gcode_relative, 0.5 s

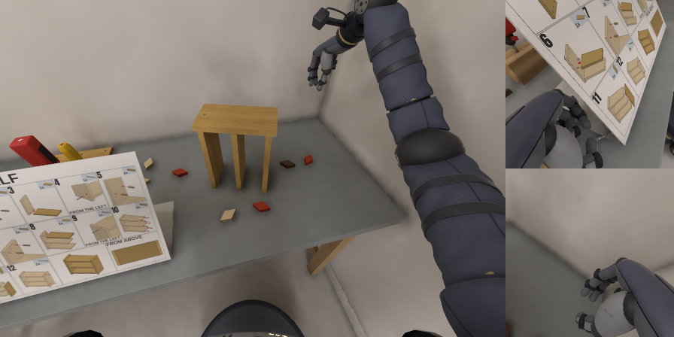R 703 -199 300, 0 0 -100, 97 24 0, 21, tips 15 29 124, 23 64 126, 6 65 125, -10 40 66, -22 39 60. L 217 653 25, -19 -36 -91, -88 47 0, 5, tips 18 -32 106, 18 -62 107, 6 -43 74, -10 -40 66, -21 -39 60. Base. Head 0 47. Camera 130 0 530, 68 0 -73, 0 -100 0

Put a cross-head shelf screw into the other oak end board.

T2 G91 G1 X-1.2 Y-1.9 Z-3.6 A0.0 B0.0 C0.0 S5.5
